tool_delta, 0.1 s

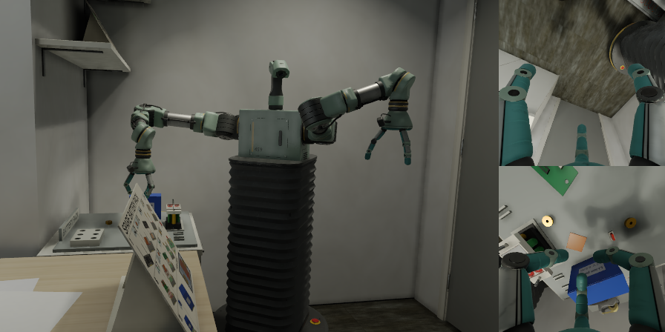R -405 342 1584, -2 100 -2, -70 0 71, 41, tips 0 -30 138, 24 14 137, -23 14 137. L 471 137 1329, 0 100 0, -93 0 36, 142, tips 0 82 147, 71 -41 147, -71 -41 147. Base. Camera 470, 0 13 99, 100 -3 0

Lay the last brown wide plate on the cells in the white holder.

R495498499500500436504t500496500i503502499m496502499 L500500500500500500500 B500500500
